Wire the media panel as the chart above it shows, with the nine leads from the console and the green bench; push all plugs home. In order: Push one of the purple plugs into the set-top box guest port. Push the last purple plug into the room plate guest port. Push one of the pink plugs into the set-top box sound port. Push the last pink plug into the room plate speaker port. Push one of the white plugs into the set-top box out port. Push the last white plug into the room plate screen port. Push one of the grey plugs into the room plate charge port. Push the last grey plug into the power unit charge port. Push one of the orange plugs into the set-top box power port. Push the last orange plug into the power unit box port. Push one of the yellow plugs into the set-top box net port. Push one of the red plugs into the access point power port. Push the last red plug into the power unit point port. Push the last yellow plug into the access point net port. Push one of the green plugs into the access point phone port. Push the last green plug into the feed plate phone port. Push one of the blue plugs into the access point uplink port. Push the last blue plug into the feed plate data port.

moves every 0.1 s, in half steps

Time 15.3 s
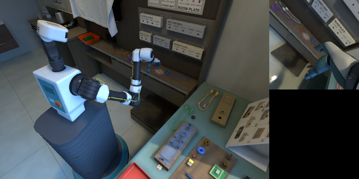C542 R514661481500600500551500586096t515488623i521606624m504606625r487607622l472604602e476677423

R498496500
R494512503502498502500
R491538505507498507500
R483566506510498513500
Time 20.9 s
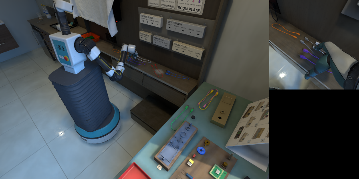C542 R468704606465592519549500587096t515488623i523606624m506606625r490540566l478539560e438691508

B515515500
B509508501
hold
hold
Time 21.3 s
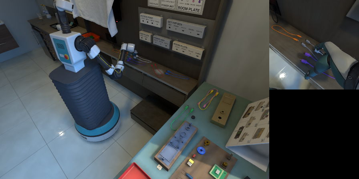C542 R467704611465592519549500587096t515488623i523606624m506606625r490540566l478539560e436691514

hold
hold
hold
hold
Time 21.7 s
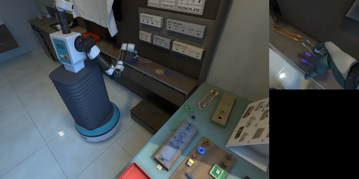C542 R467704610465592519549500587096t515488623i523606624m506606625r490540566l478539560e436691515

hold
hold
R492498499502502504500t500506501i500490501m500493500
R488500499505504507500t500512501i500485501m500488500
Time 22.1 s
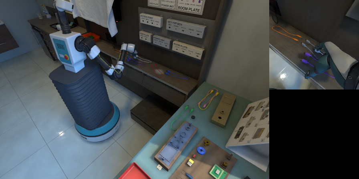C542 R466705610463591521550500587094t515491624i523599625m506602625r490540566l478539560e436691514

R490500499t500512501i501487500m500488500
Rt500513500i501489500m500488500
R498496500500500502500t500512500i500488500m500488500
Rt500513500i500487500m500488500
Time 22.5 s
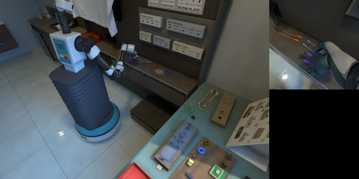C542 R466705610462590522550500586065t515506624i524585625m506588625r490540566l478539560e436691513

R498496500t500512500i500488500m500488500
Rt500511500i500488500m500488500
Rt500510500i500489500m500488500
Rt500509500i500495500m500489500
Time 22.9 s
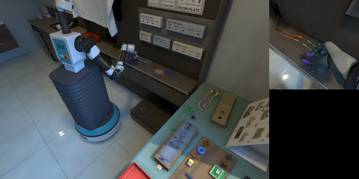C542 R466705611461590522550501586036t515520624i524569625m506573625r490540566l478539560e436691513

Rt500509500i500496500m500495500
R496500500t500503500m500496500
R492510503t500501500i500499500m500499500
R489522505t501508498i499495499m500494498r500500499l501500499
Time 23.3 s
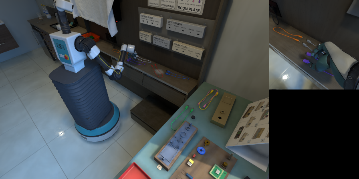C542 R465706611461590522550501586024t515527624i524565625m506566625r490540566l478539560e435692513

R487532508t500502499i500498499m500499499r500501500l501500500
R485536508t500501500i500501500m501500500
R485534508m500502501r500500501
R487528506i500502501
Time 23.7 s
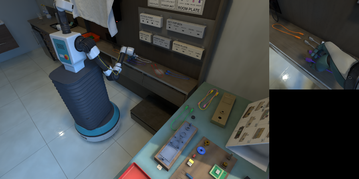C542 R463714613461590522550501586021t515529624i524565625m506565625r490540566l479539560e429695516

R488520503
R490512503
hold
hold
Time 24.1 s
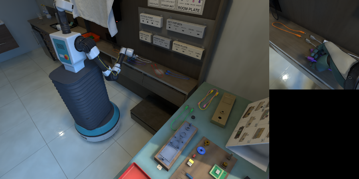C542 R461717613461590522550501586021t515529624i524565626m506565625r490540566l479539560e426696517

hold
Rt500504500i500494500m500495500
hold
Rt500504500i500493499m500495500
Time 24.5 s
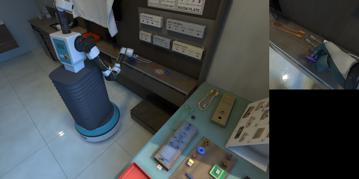C542 R461717613461590522550501586013t515532624i524560626m506561625r490540566l479539560e426696517

Rt500504500i500493499m500495500
Rm500495500
Rt500504500i500496500m500495500
Rt500499500i500501500m500495500
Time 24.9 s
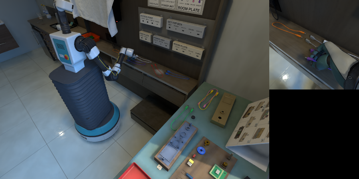C542 R461717613461590522550501586007t515534625i524556626m506556626r490540566l479539560e426696517

Rt500506498i499497499m500498498r500500499
Rt501515494i498493497m500495496r500500497l500500498
Rt502523491i498489496m499492495
R498496500r500500497l501500497
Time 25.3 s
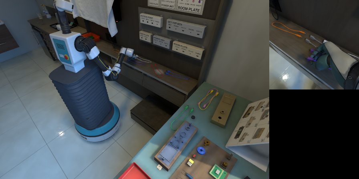C542 R461717613461590522550501586004t515536623i524555625m506556625r490540564l479539558e426696517

R498488500m499490495r500500497
R500476498t502521492r500500497l501501497
R502460498r500500497
R502452496i497489496r500500497l500500498
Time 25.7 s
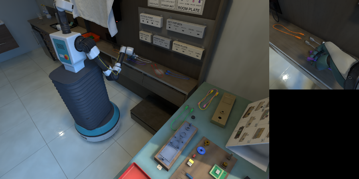C542 R462711613461590522550501586004t515536624i524555625m505555625r490540560l479540555e428695516

R502452496m500490495r500501497l500500498
R502460496
R500474500r500501498l500501498
hold
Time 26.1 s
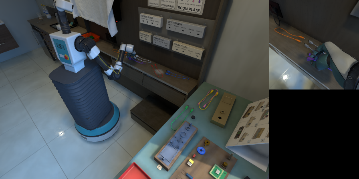C542 R462705613461590522550501586004t515536624i524555626m506555625r490541558l479540553e432694516

R498496500
Rr499501499l500501499
hold
R504476500502504496500
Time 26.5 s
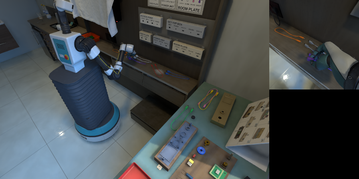C542 R463705613461590522551501586004t515536624i524555626m506555625r490542556l478542551e432694516

R514444502503512490500r500502499
R530418499500524484500
R545408491496534478500
R560416475491542477500
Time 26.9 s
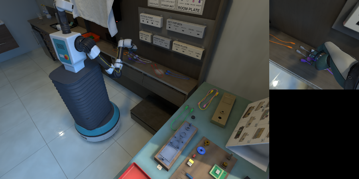C542 R469692612474593527563495578004t515536624i524555626m506555625r490543556l478542551e434692521

R568430460485548476500
R573448449481554478500
R570456444479556478500
R564460442482556480500
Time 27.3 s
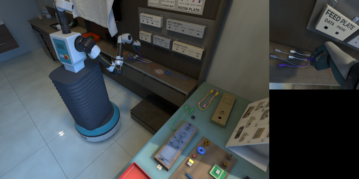C542 R485681603498598521585491551004t515536624i524555626m506555625r490543556l478542551e436690529

R558456445484556480500
R555446449487556475500
R547436454491554473500
R540422463496552468500
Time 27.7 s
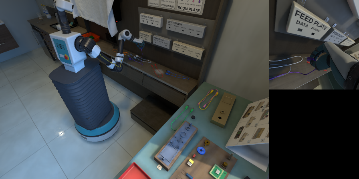C542 R498670592520598510596479516004t515536624i524555626m506555625r490543556l478542551e436688539

R535408472502548464500
R526392483507542459500
R519382490511536454500
R511376495513530452500
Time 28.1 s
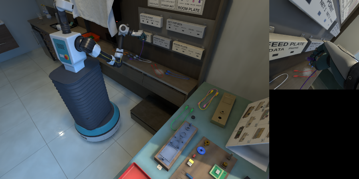C542 R506646587551586504585450483004t515536624i524555626m506555625r490543556l478542551e435683552

R504374498513524452500
R496374500513516454500
R488372503513512454500
R482374502511510454500
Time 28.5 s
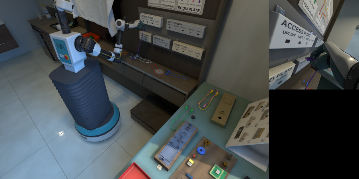C542 R506623587573568504566431470004t515536624i524555626m506555625r490543556l478542551e433677562

R476374503511508454500
R476388501510506461500
R476406499506504467500
R482440498503502477500
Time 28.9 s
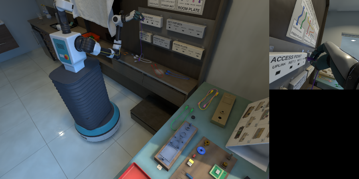C542 R502600587589546503543418462004t515536624i524555626m506555625r490543556l478542551e432672570

R490472499
hold
R498496500
hold
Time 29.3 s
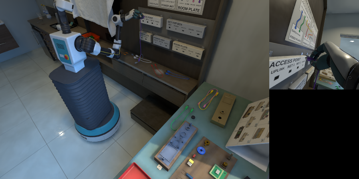C542 R502597587591541503539417461004t515536624i524555626m506555625r490543556l478542551e432671570

hold
hold
hold
hold
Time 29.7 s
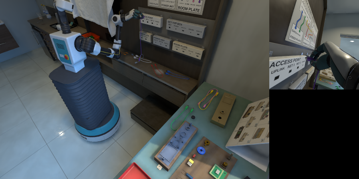C542 R502597587591541503539417461004t515536624i524555626m506555625r490543556l478542551e432671570

hold
hold
hold
hold
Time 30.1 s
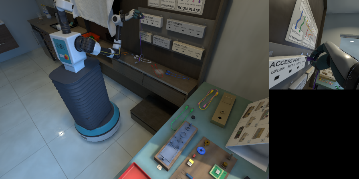C542 R502597587591541503539417461004t515536624i524555626m506555625r490543556l478542551e432671570

hold
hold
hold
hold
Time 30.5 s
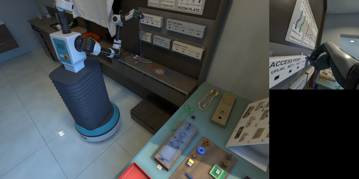C542 R502597587591542503539417461004t515536624i524555626m506555625r490543556l478542551e432671570

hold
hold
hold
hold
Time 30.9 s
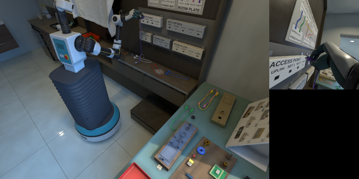C542 R502597587591542503539417461004t515536624i524555626m506555625r490543556l478542551e432671570

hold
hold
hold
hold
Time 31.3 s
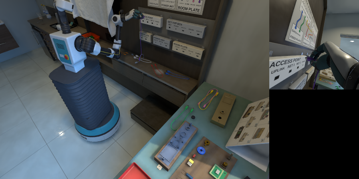C542 R502597587591542503539417461004t515536624i524555626m506555625r490543556l478542551e432671570

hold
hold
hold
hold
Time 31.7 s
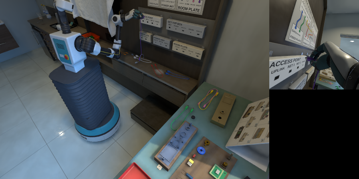C542 R502597587591542503540417461004t515536624i524555626m506555625r490543556l478542551e432671570

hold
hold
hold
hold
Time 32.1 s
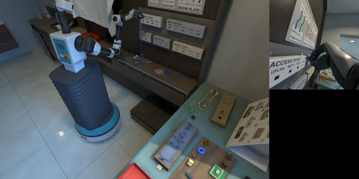C542 R502597587591542503540417461004t515536624i524555626m506555625r490543556l478542551e432671570

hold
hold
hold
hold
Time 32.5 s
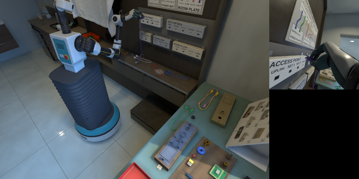C542 R502597587591542503540417461004t515536624i524555626m506555625r490543556l478542551e432671570

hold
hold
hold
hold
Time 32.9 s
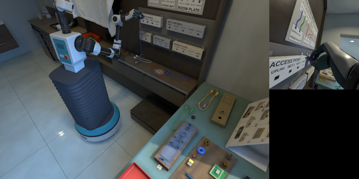C542 R502597587591541503539417461004t515536624i524555626m506555625r490543556l478542551e432671570

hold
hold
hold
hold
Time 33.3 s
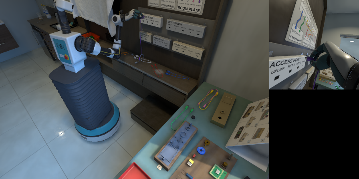C542 R502597587591541503539417461004t515536624i524555626m506555625r490543556l478542551e432671570

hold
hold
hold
R500496496
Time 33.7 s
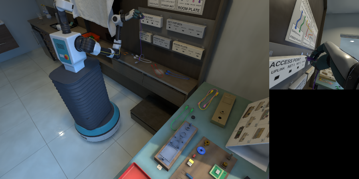C542 R502597587591541503539417461004t515536624i524555626m506555625r490543556l478542551e432671570

R513494486
R527494475
R544492463
R553492456
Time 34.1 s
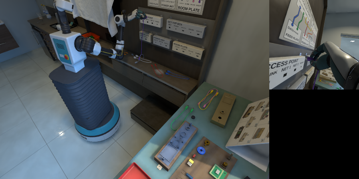C542 R509596582591541504539417461004t515536624i524555626m506555625r490543556l478542551e439671565

R557492453
R557490453
R555490453
R555490453
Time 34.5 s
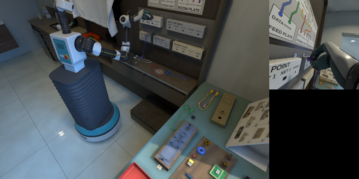C542 R520596574591541504539417461004t515536624i524555626m506555625r490543556l478542551e453668550

R548492460
R537492468
R518494482
hold
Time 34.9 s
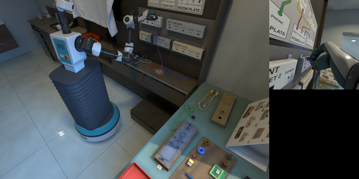C542 R529595567591542504540417461004t515536624i524555626m506555625r490543556l478542551e460665538

hold
R496494500
hold
hold
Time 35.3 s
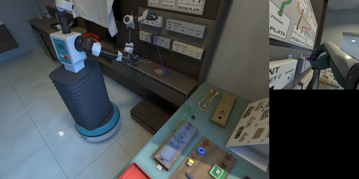C542 R529595567591542503540417461004t515536624i524555626m506555625r490543556l478542551e461665538

hold
hold
hold
hold
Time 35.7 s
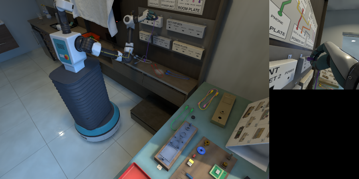C542 R529595567591542503540417461004t515536624i524555626m506555625r490543556l478542551e461665538

hold
B500498500
B498493500
B496487500
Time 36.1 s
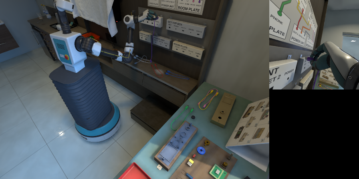C542 R530595566591541503539417461004t515536624i524555626m506555625r490543556l478542551e462665537

B494480501
B493473501
B492468501
B490464501
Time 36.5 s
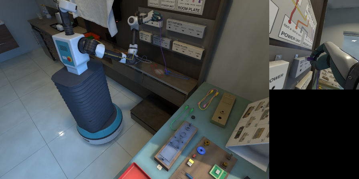C542 R540595557591542504540417461004t515536624i524555626m506555625r490543556l478542551e470664529

B489460501
B489457501
B488455501
B487454501
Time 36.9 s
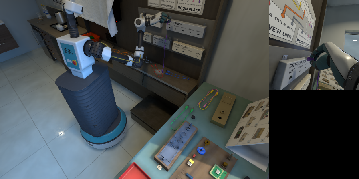C542 R554595544591542504540417461004t515536624i524555626m506555625r490543556l478542551e484664516

B488454501
B488455501
B488458501
B490461501
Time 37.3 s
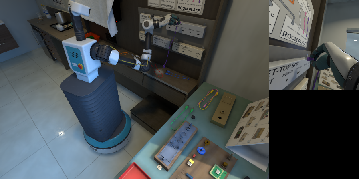C542 R568595531591542504540417462004t515536624i524555626m506555625r490543556l478542551e498665503

B491465500
B492471500
B493477501
B495482501
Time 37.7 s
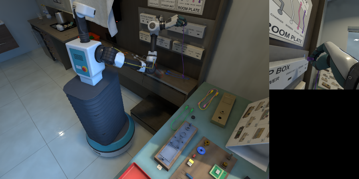C542 R576595523591542504540417462004t515536624i524555626m506555625r490543556l478542551e508665494

B497489500
hold
hold
hold
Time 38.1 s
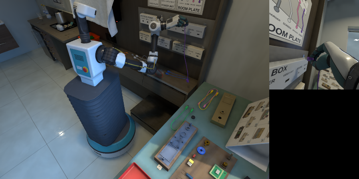C542 R578595521591541504540417462004t515536624i524555626m506555625r490543556l478542551e510665492

hold
hold
hold
R496496500
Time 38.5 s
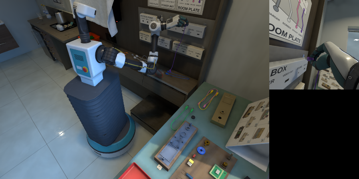C542 R578595521591542504540417462004t515536624i524555626m506555625r490543556l478542551e510665492

hold
hold
hold
hold
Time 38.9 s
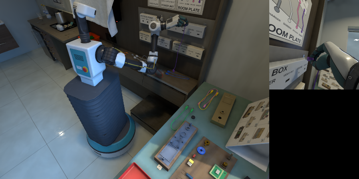C542 R578595522591541504540417462004t515536624i524555626m506555625r490543556l478542551e510665492

hold
hold
hold
hold
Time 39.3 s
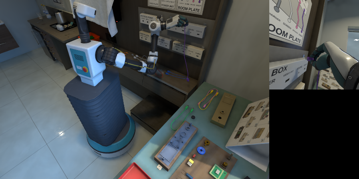C542 R578595522591541504540417462004t515536624i524555626m506555625r490543556l478542551e510665492

hold
hold
hold
hold
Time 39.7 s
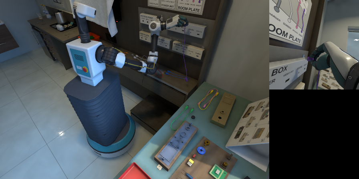C542 R578595522591542504540417462004t515536624i524555626m506555625r490543556l478542551e510665492

hold
hold
R500508484495508489500
R507522469487518477500
